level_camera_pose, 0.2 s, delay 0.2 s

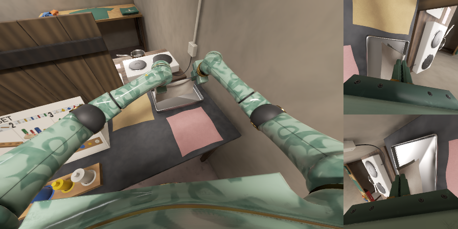R 129 439 567, -19 80 56, 25 59 -77, 2. L -76 440 497, -18 81 56, -23 -59 77, 2. Base. Head -6 55. Camera 628, 0 82 57, 100 0 0
R532610392481580556525559423002 L481610374482581556477441577002 B500500500 E500500

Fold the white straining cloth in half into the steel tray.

R532610392481580556525559423000 L481610375482581556477441577000 B532503497
